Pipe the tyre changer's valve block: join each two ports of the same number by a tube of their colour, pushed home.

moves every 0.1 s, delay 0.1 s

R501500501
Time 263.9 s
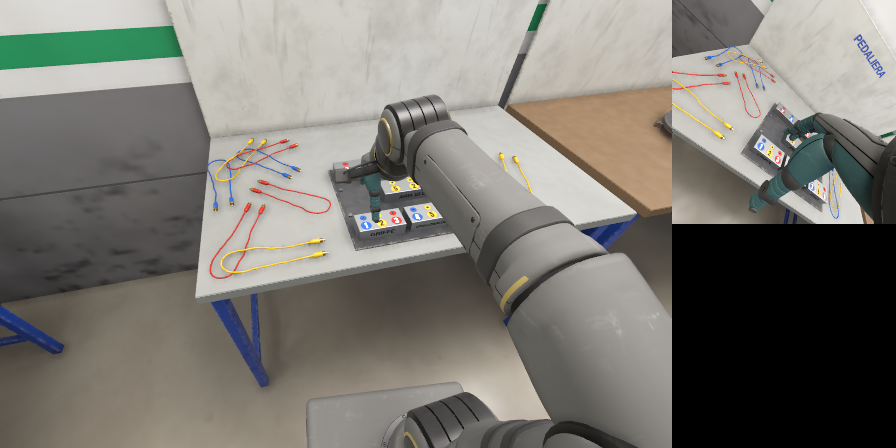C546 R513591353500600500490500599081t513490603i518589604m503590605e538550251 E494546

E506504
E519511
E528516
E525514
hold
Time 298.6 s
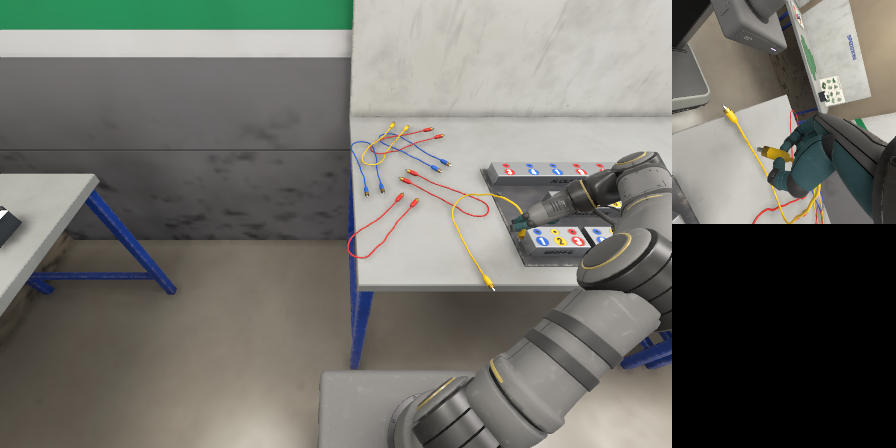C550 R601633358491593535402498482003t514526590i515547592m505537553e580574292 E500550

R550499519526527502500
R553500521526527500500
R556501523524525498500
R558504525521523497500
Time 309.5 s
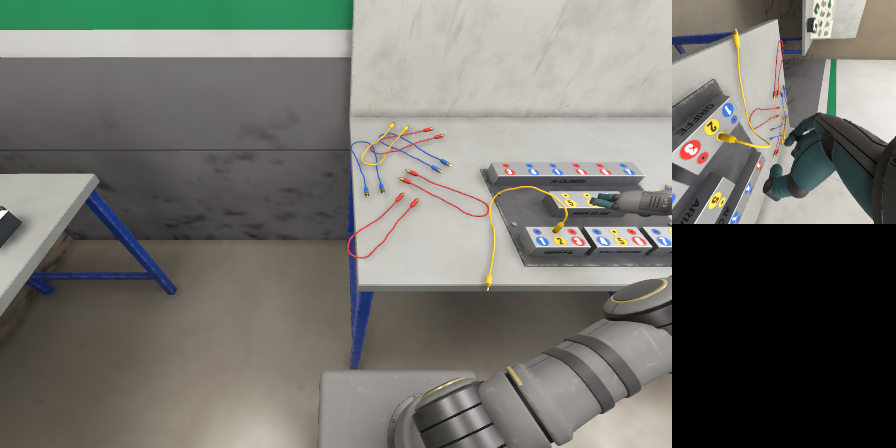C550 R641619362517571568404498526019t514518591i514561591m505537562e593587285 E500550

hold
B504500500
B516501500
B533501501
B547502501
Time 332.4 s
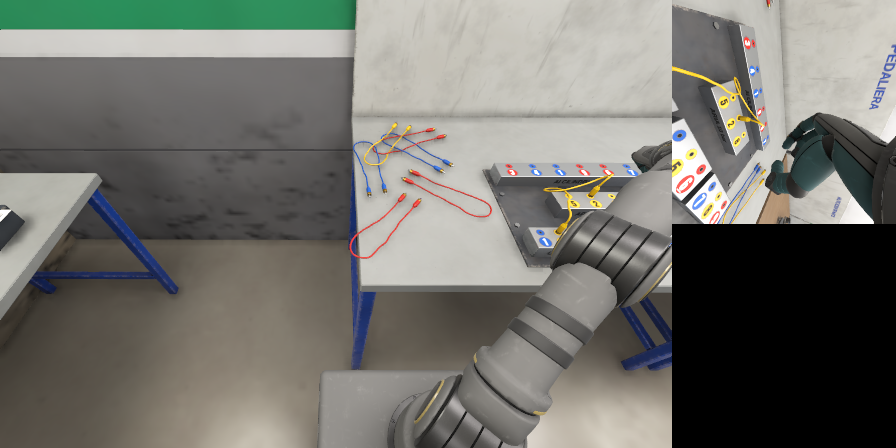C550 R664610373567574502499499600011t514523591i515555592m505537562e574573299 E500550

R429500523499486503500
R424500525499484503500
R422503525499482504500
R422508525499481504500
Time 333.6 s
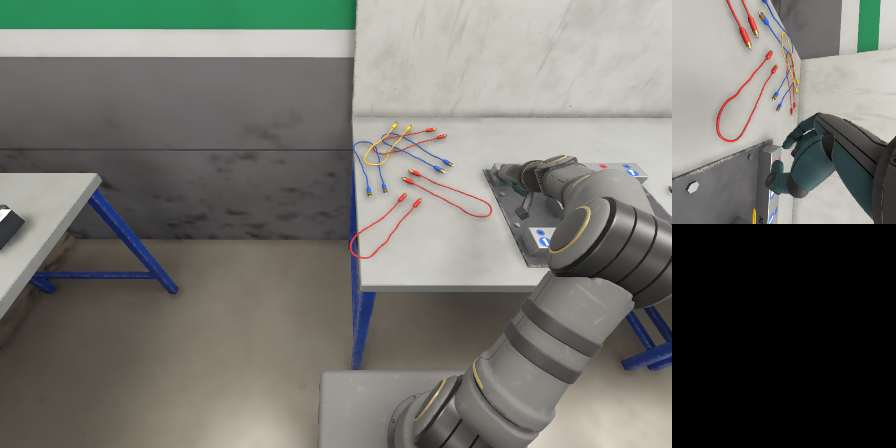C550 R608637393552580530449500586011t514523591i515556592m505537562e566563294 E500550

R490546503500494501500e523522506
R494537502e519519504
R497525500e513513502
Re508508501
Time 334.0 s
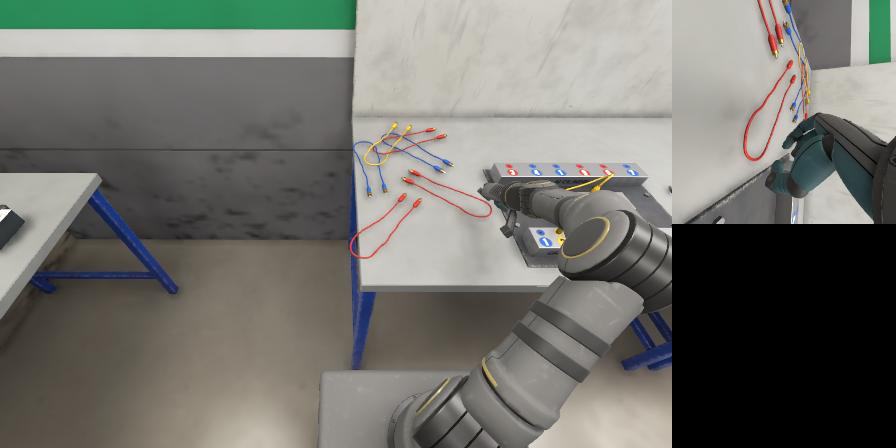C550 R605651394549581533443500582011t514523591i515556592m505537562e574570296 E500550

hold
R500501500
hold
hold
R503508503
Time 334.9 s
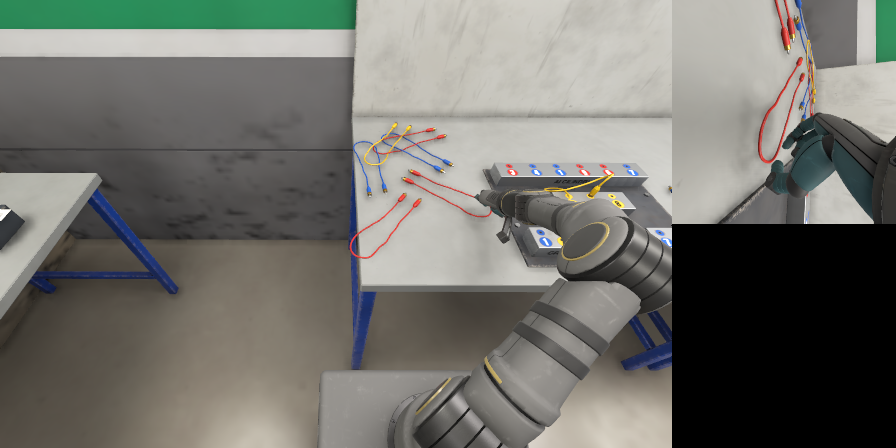C550 R606659395548581533443500582011t514523591i515556592m505537562e578576298 E500550

R504519503t500503500i500497500
R502512501t500505500i500495500
R501506501
Ri501495500
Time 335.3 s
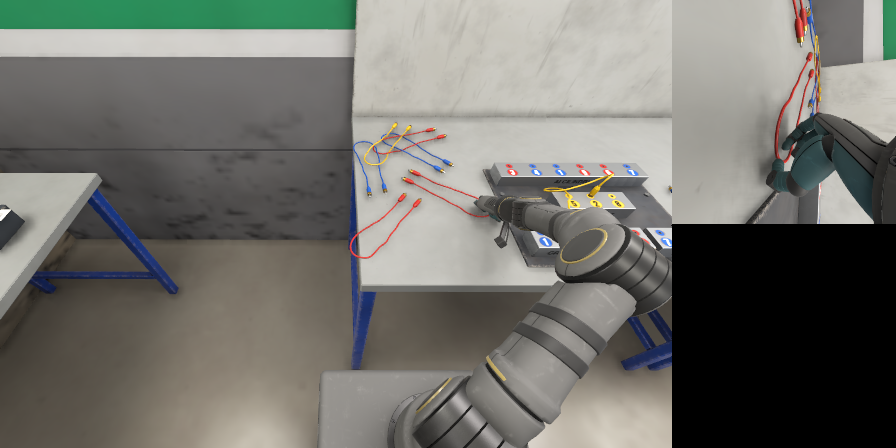C550 R607664396549581533443501582007t514526591i515553592m505537562e580580299 E500550

Ri501495500
Rt501502500i501495500
Ri500495500
Rt500503500i500495500
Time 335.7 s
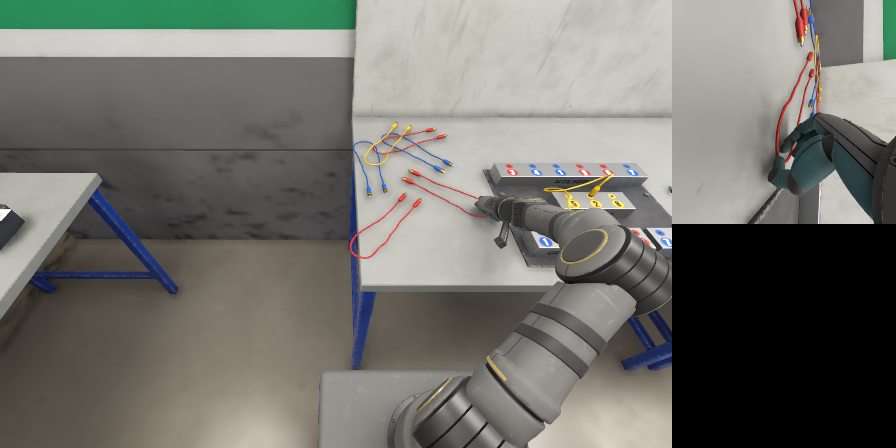C550 R608664396549581533443500582001t514528591i516547592m505537562e580580299 E500550

Rt500504500i500495500
Rt500504500
Rt500505500
Ri501495499
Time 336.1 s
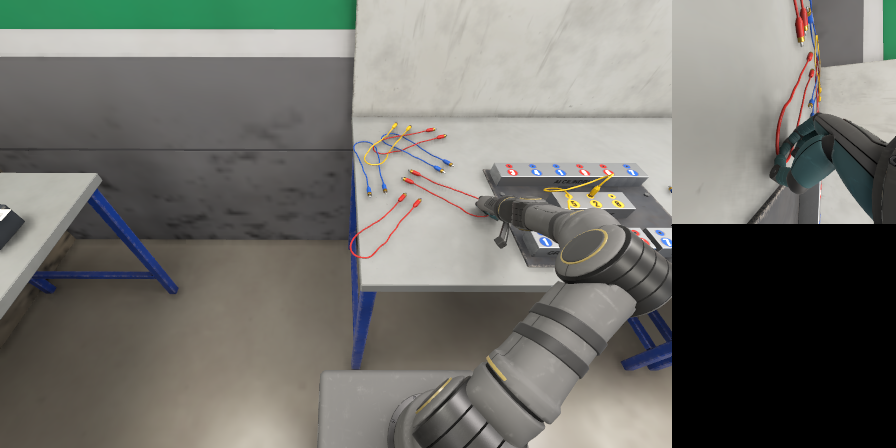C550 R607663396549581533443500582000t514532591i516543592m505537562e580580299 E500550

Rt501505499
Rt501503498i501497498
Rt501507495i501493495m500500498
Rt502511493i502490493m500500497
R500500500
R499490500m500500497
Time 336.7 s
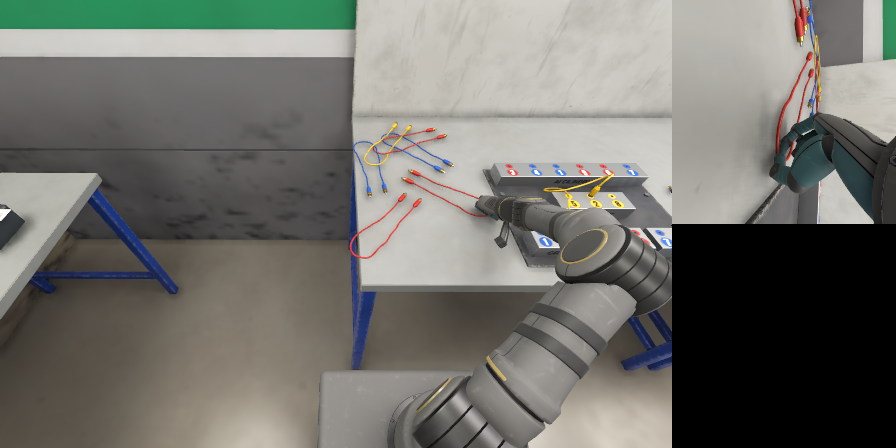C550 R608663396549581533443500582000t515532591i517543592m505537560e580580299 E500550

R499475500m500500497
R494454500t502510494i502491494
R487437500501500499500t501507496i501494496m500500497
R481425501502500497500t501506497i501495497
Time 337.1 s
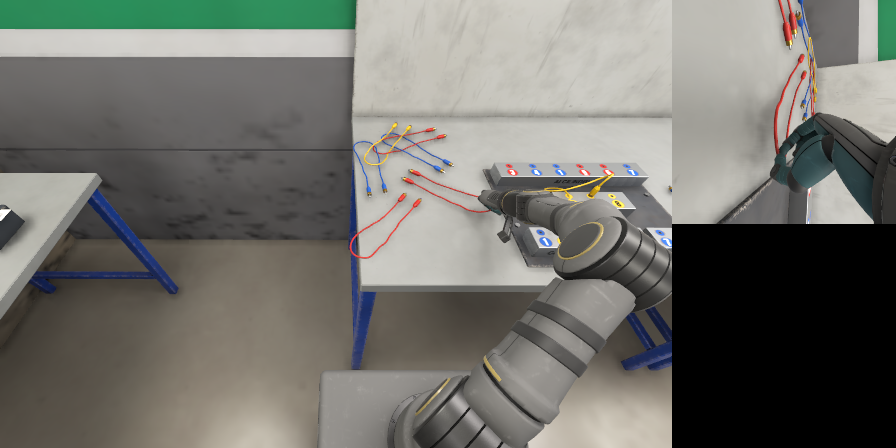C550 R607656396549581533443500582000t514532591i516543592m505537557e577576298 E500550

R476419501503500496500m500500498
R472416501503500495500m500500498
R470415501503500495500
R470414501504500495500m500501498
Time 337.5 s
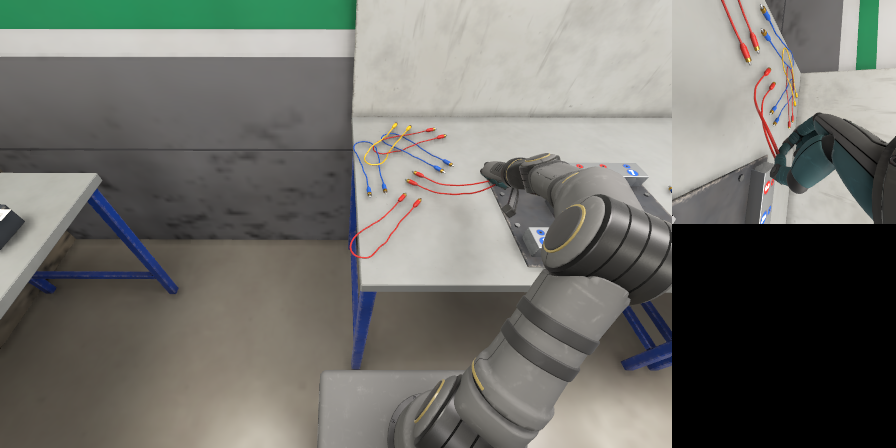C550 R598628396552577536443501582000t514532591i516543592m505537554e561560293 E500550

R470414501504500495500
R470414501504500494500
R470415501504500494500
R470415501504501494500
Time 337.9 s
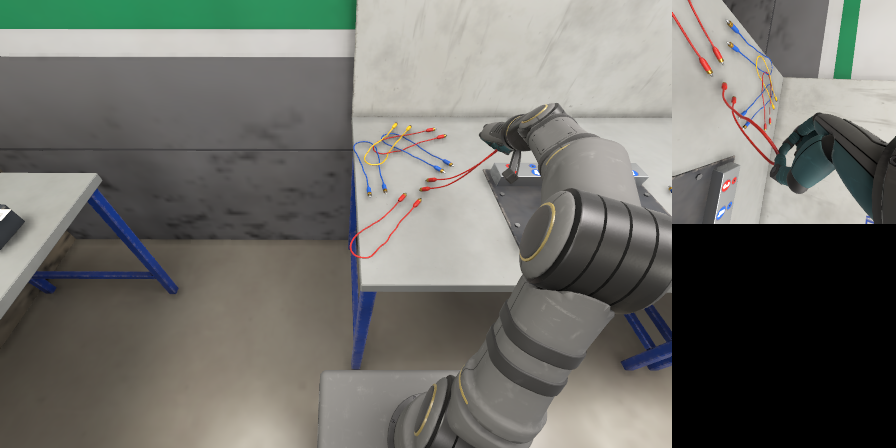C550 R590605397556573539443501582000t514532591i516543592m505538553e552555289 E500550

R471416501504501494500
R471417501504501495500
R472419501503500495500
R475426501503500496500t501507496i501494496
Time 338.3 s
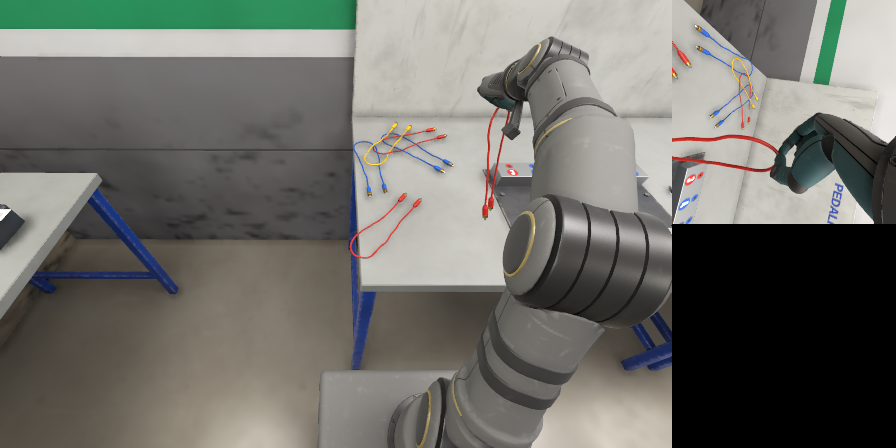C550 R581579397561568541443501582000t514532591i516543592m505538553e545552284 E500550

R479436501502500497500t501508496i501493496
R486457501t502509495i502492495
Rt502510494i502491494
R497490500t501511494
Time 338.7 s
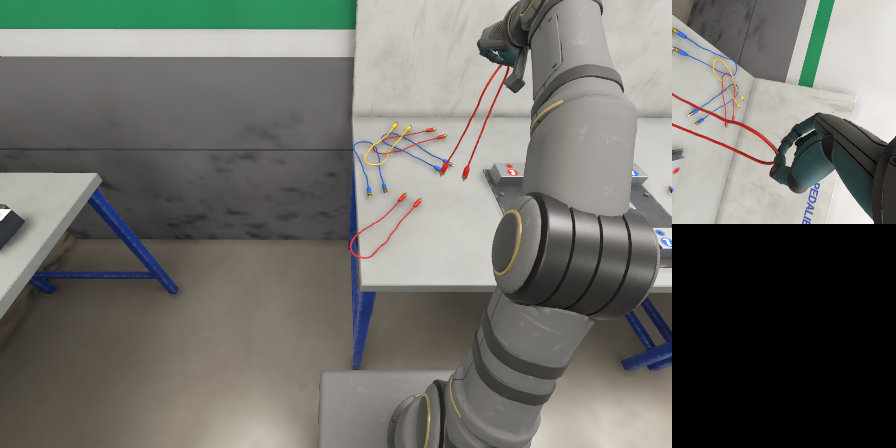C550 R575560398563565543443501582000t515532591i516543592m505538553e543552286 E500550

Ri502490493
hold
hold
hold
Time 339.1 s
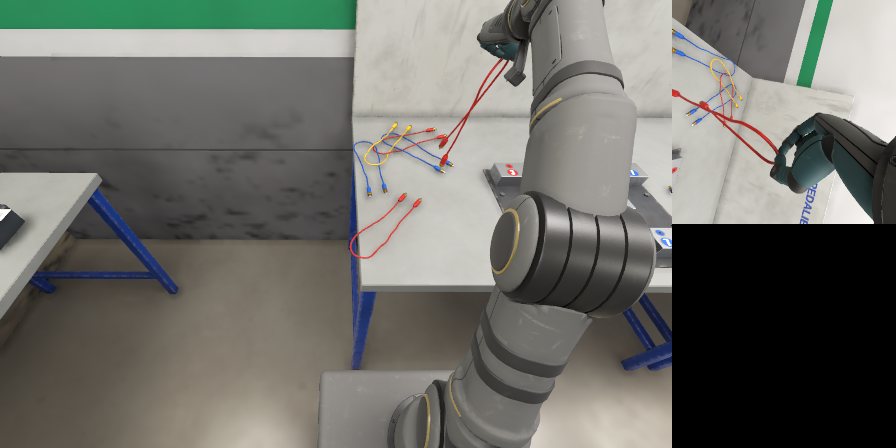C550 R575558398563565543443501582000t515532591i516543592m505538553e543552286 E500550

hold
R501500501
hold
hold
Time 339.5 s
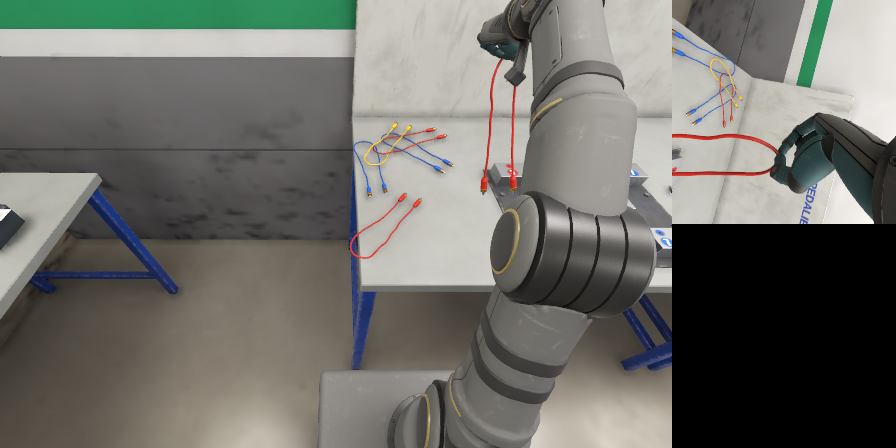C550 R575558398563565543443501582000t515532591i516543592m505538553e543552286 E500550

R501500501
hold
hold
hold
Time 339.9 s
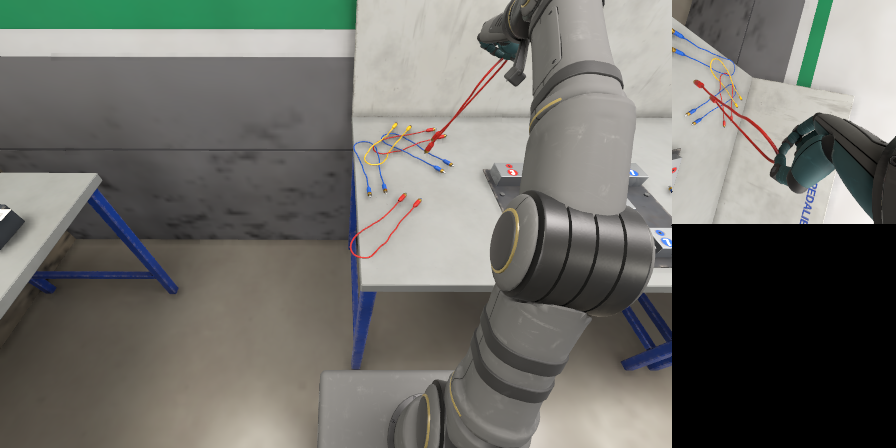C550 R575558398563565543443501582000t515532591i516543592m505538553e543552286 E500550

hold
hold
hold
B500499500
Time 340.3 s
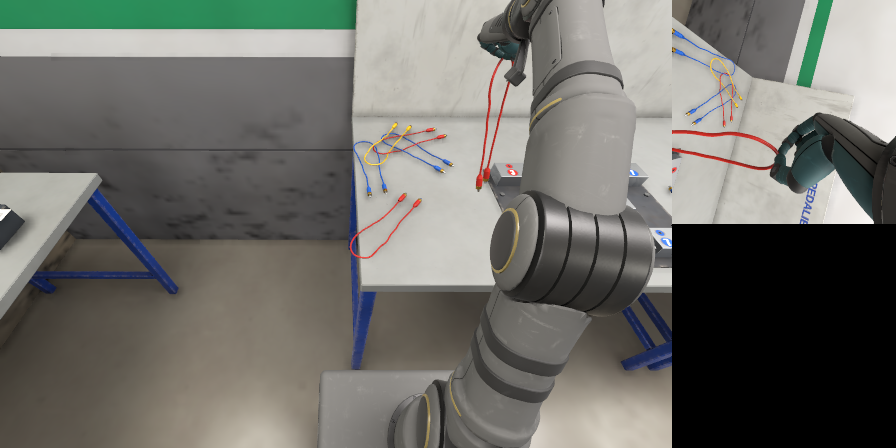C550 R575558398563565543443501582000t515532591i516543592m505538553e543552286 E500550

B501495500
B502489500
B504483500
B505477500
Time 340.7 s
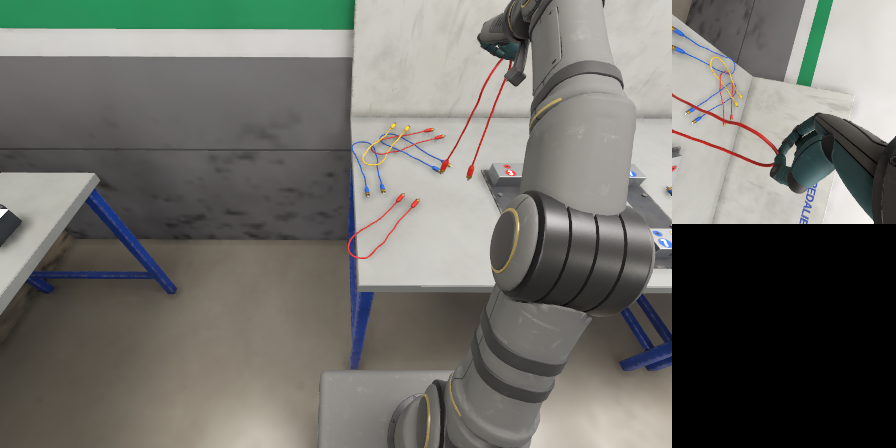C550 R575558398563565543443501582000t515532591i516543592m505538553e543552286 E500550

B506472499
Rt501510494i501491494 B507466499
Rt501507496i501494496m500500499 B508461499
Rt501506497i501494497 B509456500
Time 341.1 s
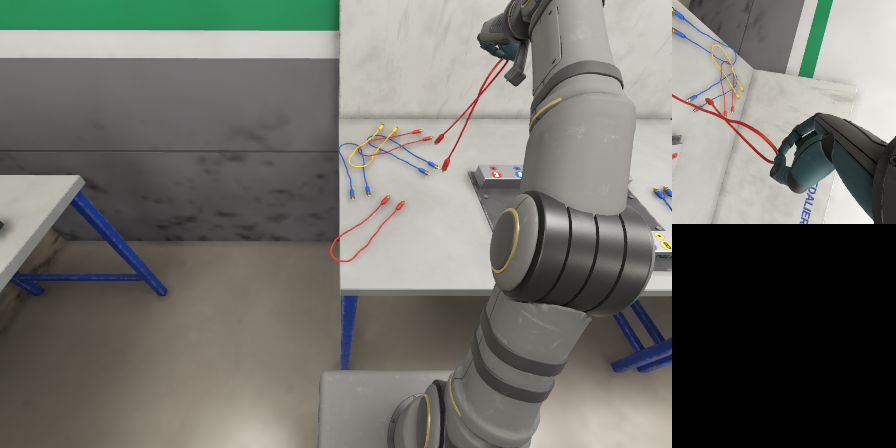C550 R575558398563565543443501582000t515532591i517543592m505538553e541552286 E500550

B510452500
Rm500500501 B511447499
B512442499
B513438499
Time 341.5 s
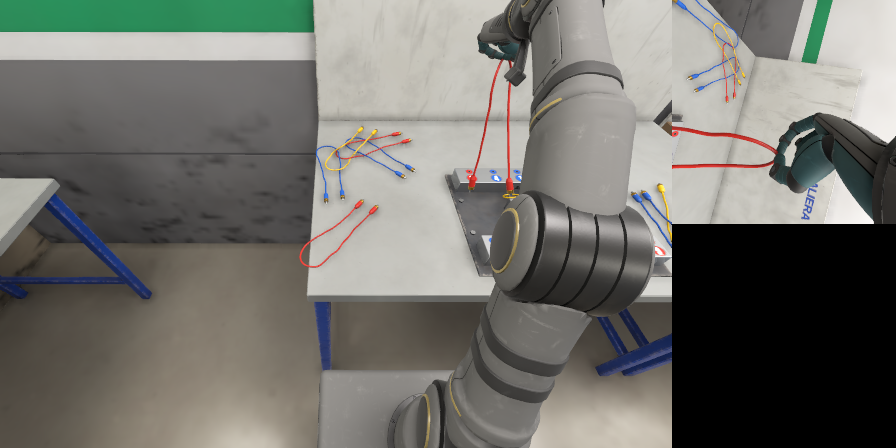C550 R575558398563565543443501582000t515532592i519543593m505538553e543552286 E500550

B514435499
B514432499
B515429499
B515427499
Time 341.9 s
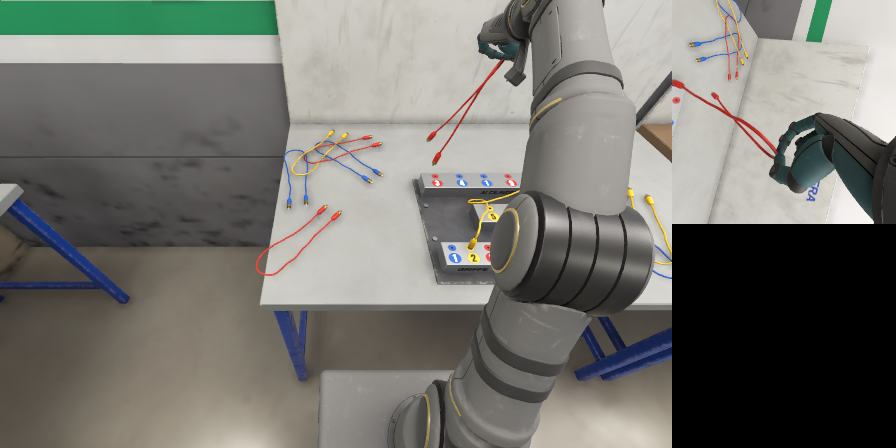C550 R575558398563565543443501582000t515532592i519543593m505538553e540552286 E500550

B516426499
B516424499
B516423499
B516422499
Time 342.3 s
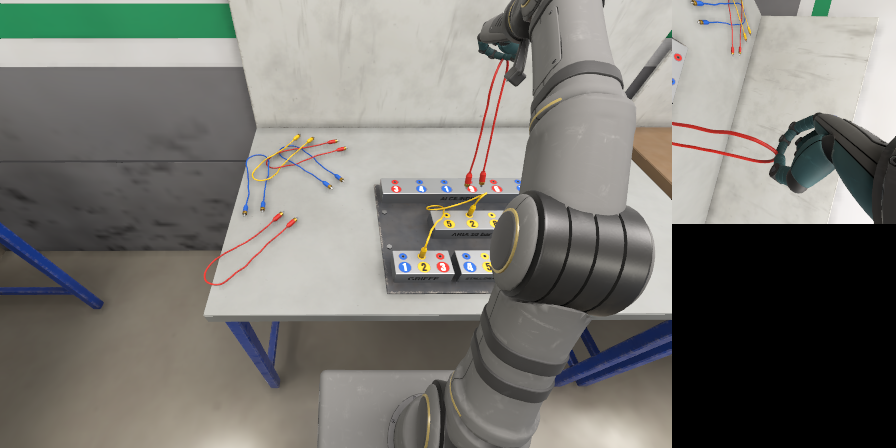C550 R575558398563565543443501582000t515532592i519543593m505538553e539552286 E500550

R501500500 B516422499
B516423499
B516424499
B516425499
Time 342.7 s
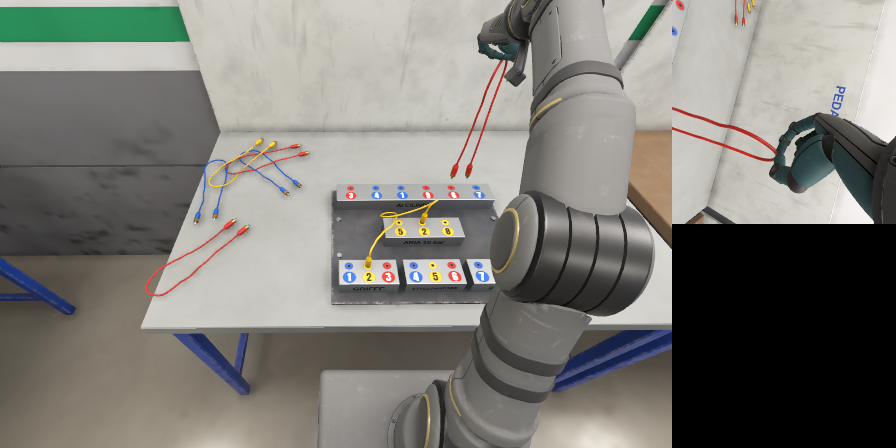C550 R575559398563565543443501582000t515532592i519543593m505538553e539552286 E500550

B516426499
B515429499
B514432499
B513435499
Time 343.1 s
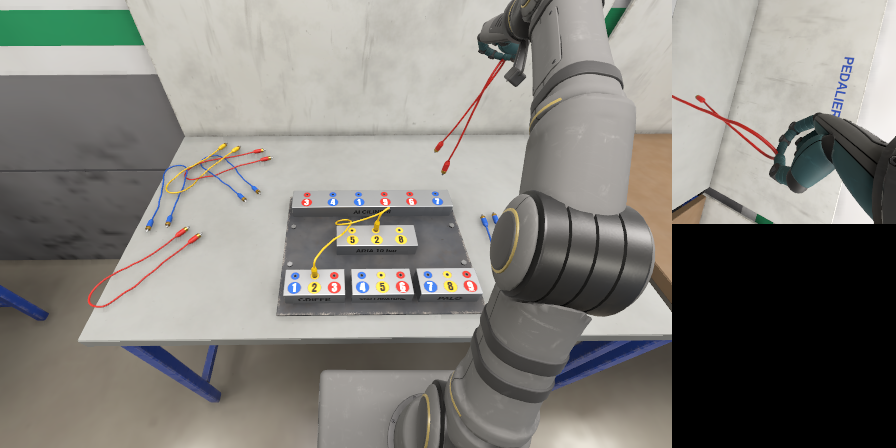C550 R575559398563565543443501582000t515532592i519543593m505538553e539552286 E500550

B513438499
B512442499
B512446500
B511450500
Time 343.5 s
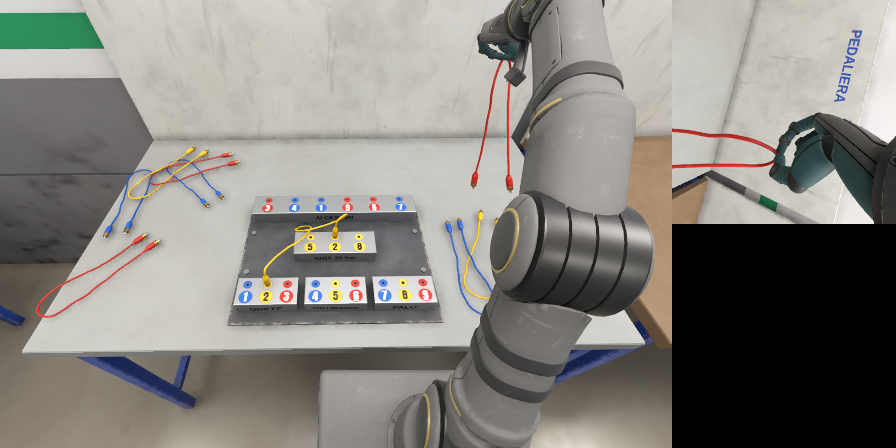C550 R575559398563565543443501582000t515532592i519543593m505538553e543552286 E500550

B510455500
B508460499
B507465499
B506471499
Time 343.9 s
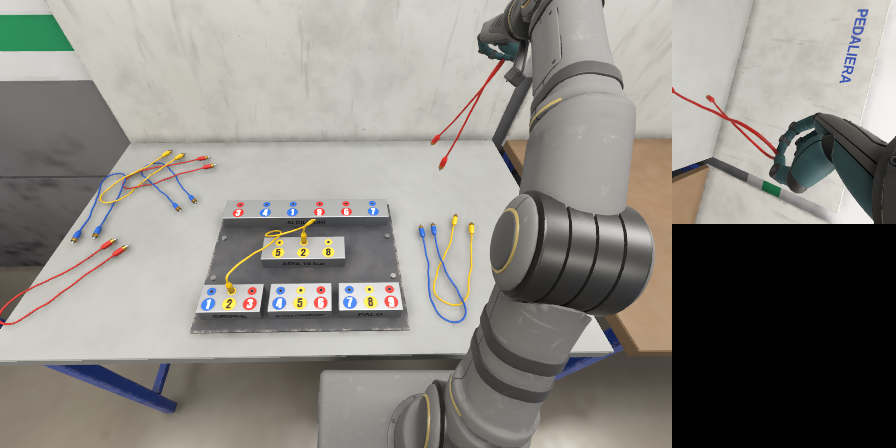C550 R575559398563565543443501582000t515532592i519543593m505538553e543552286 E500550

B505477500
B503483500
B502488500
B501494500
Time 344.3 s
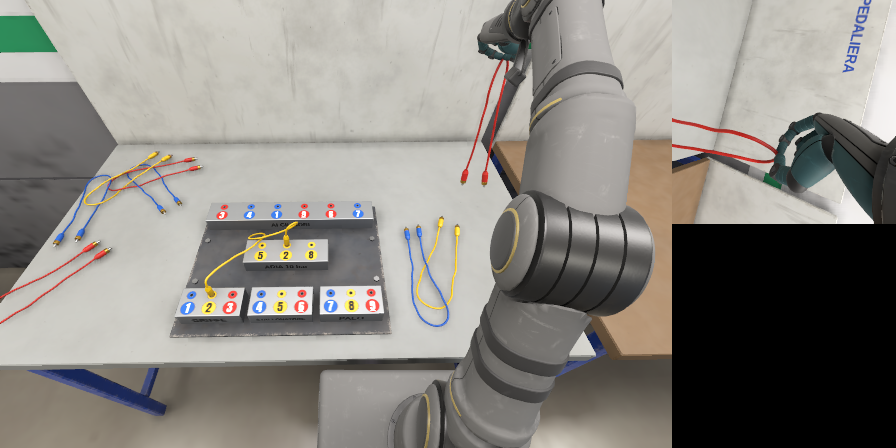C550 R575559398563565543443501582000t515532592i519543593m505538553e542552286 E500550

hold
hold
hold
hold
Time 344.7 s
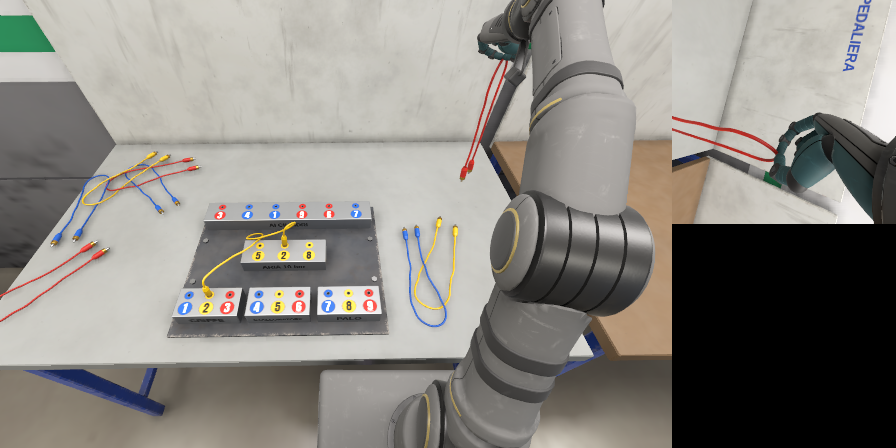C550 R575558398563565543443501582000t515532592i519543593m505538553e543552286 E500550

hold
R486503514500498501500
R471506529499496501500
R456511543498494502500
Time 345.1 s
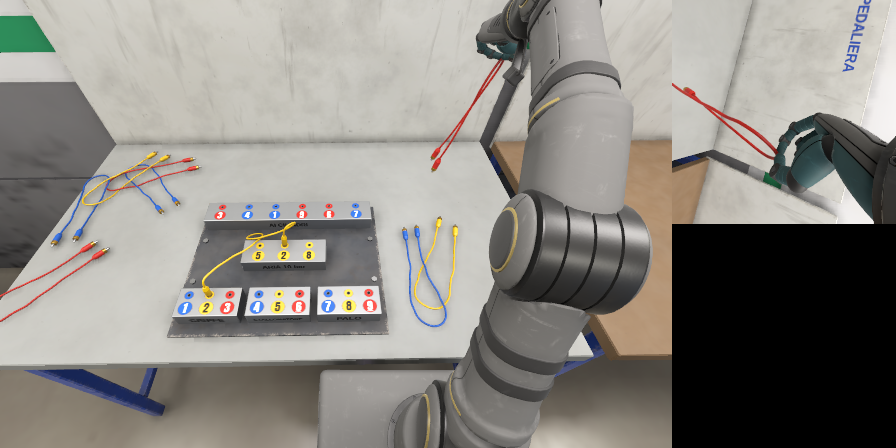C550 R573559400562565543443500582000t515532592i519543593m505538553e543552287 E500550

R449518550498493503500
R452532548498491503500
R460547541498490503500t500507496
R475562529497489503500t500508496i499493495
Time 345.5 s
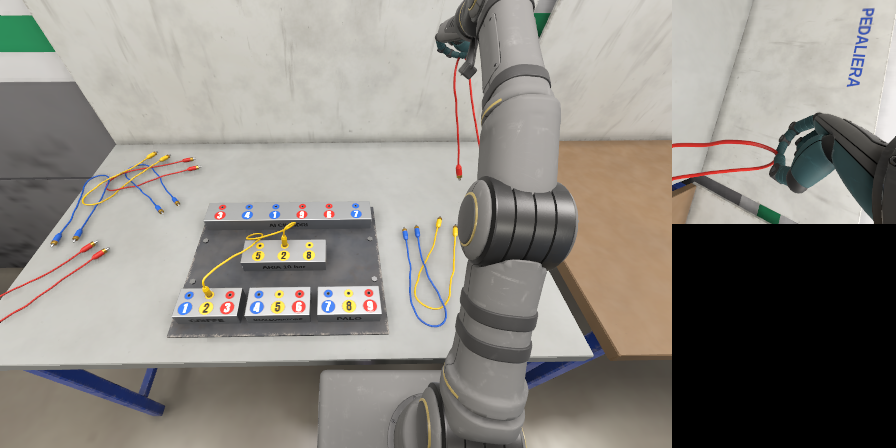C550 R559565414557568546437501577000t515532592i519543593m505538553e542560300 E500550

R488572516497489504500t500507496i498494496m500500499
R501578505497489504500t500506497
R508580498497488504500t501507496
R514580494496488504500t502508495i502493495
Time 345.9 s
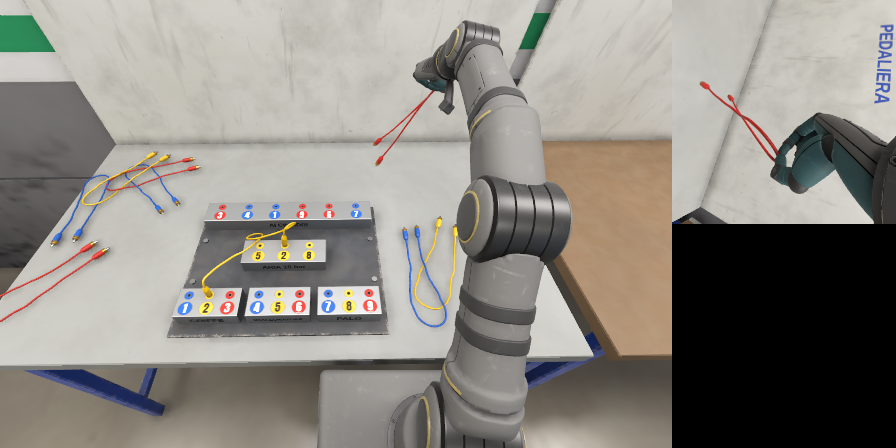C550 R554587420549571550428501569000t514532591i516543592m505538553e543562303 E500550

R519580492496488504500t501507496i501494496
R525578489496488504500t501506497
R531575486496488504500m500500501
R538571483496488503500
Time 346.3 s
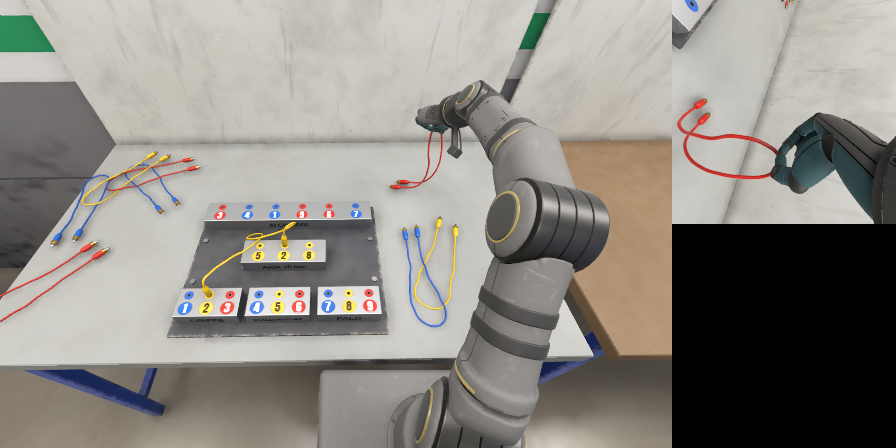C550 R560612417540575553420500560000t514532591i516543592m505538553e552563302 E500550

R543567480496489503500
R547564479496489503500
R550562477496490502500
R552560477497491502500
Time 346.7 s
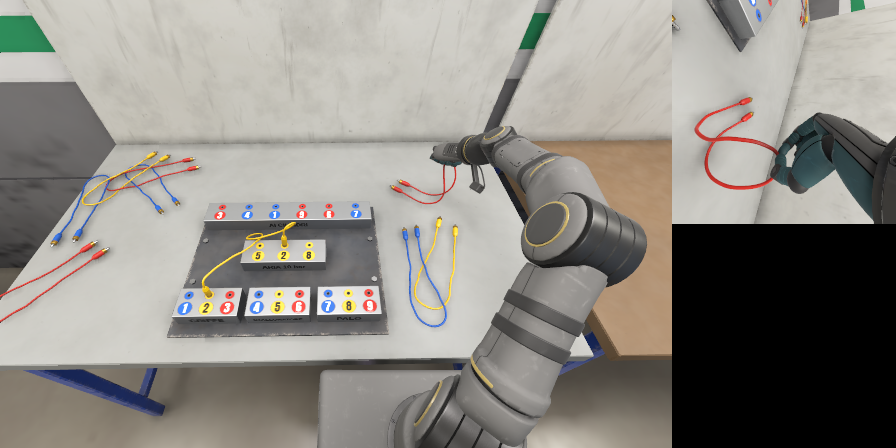C550 R572633411531579554413500550000t514532591i516543592m505538553e565570302 E500550

R554558476497492502500
R555555475498494501500
R556550475
R554542475
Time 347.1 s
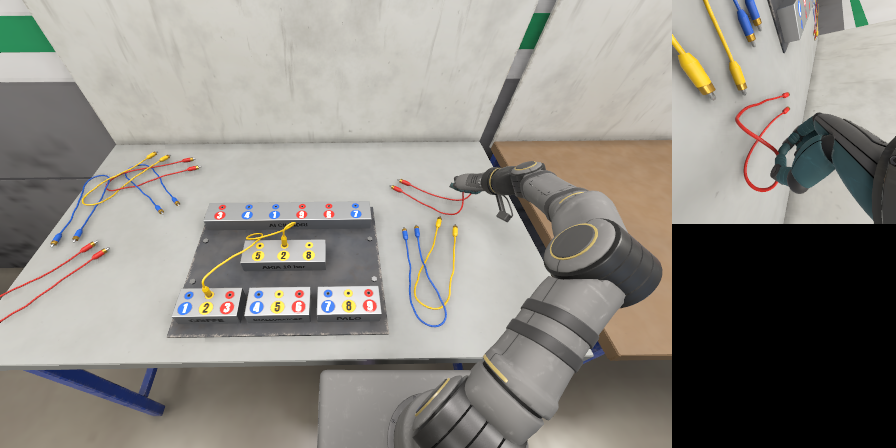C550 R588651404525581554409500542000t514532591i516543592m505538553e578581302 E500550

R550534477
R543524480
R535516484i501495497
R523504490t501498504i499503504m500500502
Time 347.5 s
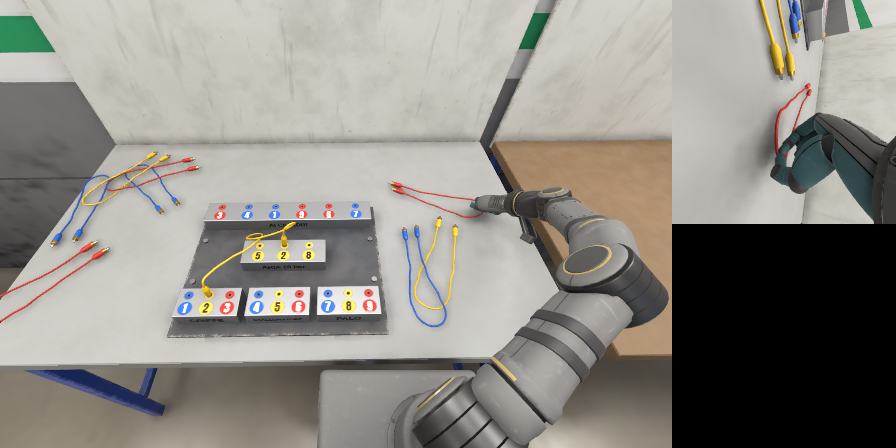C550 R605662397524581554409500541000t514532591i516543592m505538553e586591299 E500550

R513494495t500480513i497522513m500498504
R504491498t500468513i496535513m500499507
Rt499469509i497532508m500499504
Rt499477502i500521501m500500505
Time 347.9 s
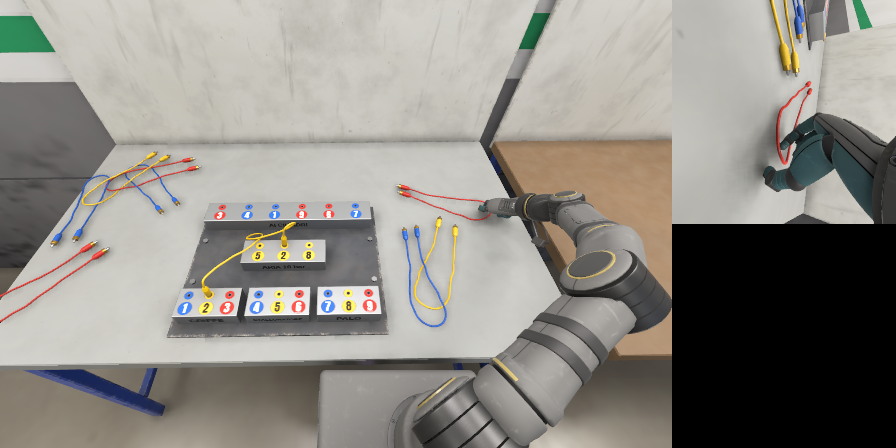C550 R608661395525581554409500541028t514512604i512568606m506536558e587591298 E500550

R499497499t499490499i501509499
R497488493e497486495
R494477487
R491463481
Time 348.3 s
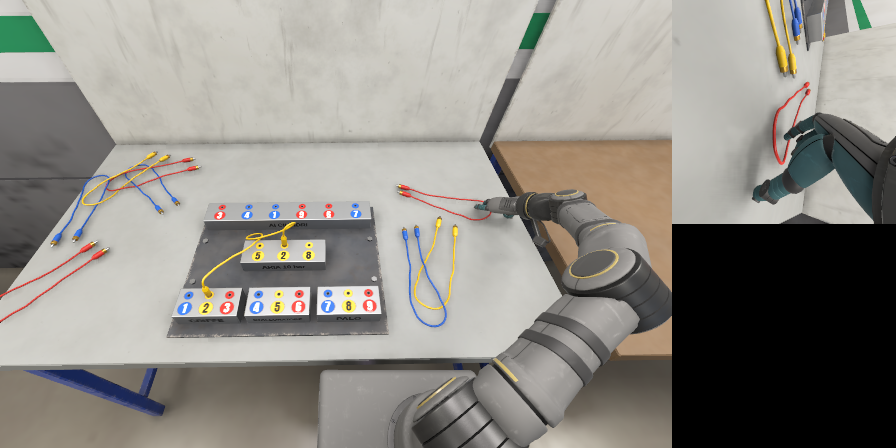C550 R607659394525581554409500542050t513497604i513581605m506536562e587590297 E500550

R490454479
R492450484
R495454490
R498467496
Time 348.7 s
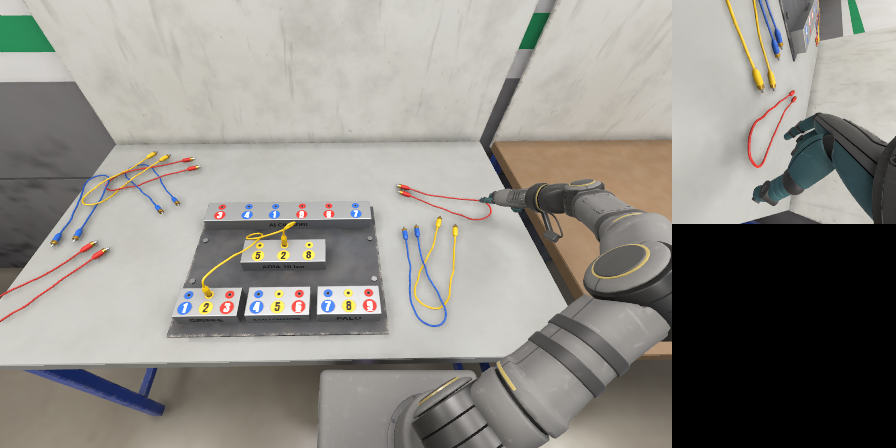C550 R605644388525581554409500542050t513496604i513582605m506536562e583576290 E500550

R499481499
hold
hold
hold
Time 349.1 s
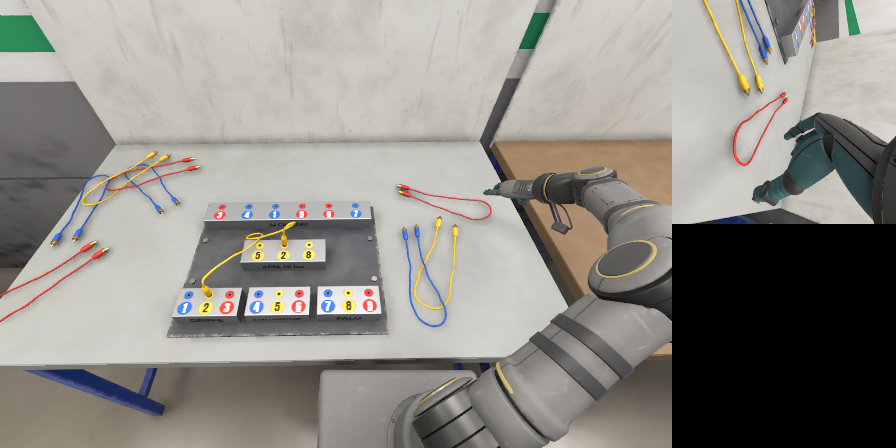C550 R605639388525581554409500542050t513496604i513582605m506536562e582574290 E500550

R500500500
hold
hold
hold
R499500499
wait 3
